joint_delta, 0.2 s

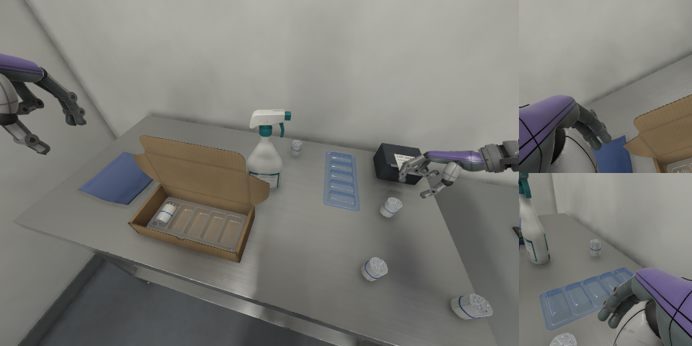R joints 65 55 -15 54 99 -89 -37, 501 -416 96, -26 46 -85, 87 49 0, 45, tips 15 17 124, 24 76 125, 6 76 125, -10 40 66. L joints 17 97 35 126 87 -77 41, 429 321 320, 0 0 -100, -100 0 0, 59, tips 15 -9 124, 23 -83 125, 6 -84 125, -10 -40 66. Torso joints 416. Base. Head 0 47. Camera 171 0 497, 68 0 -73, 0 -100 0

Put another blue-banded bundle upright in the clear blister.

R497502502505502500502499t501500500i500500500m500500500r500500500 Lt500499500i500500500m500500500r500500500
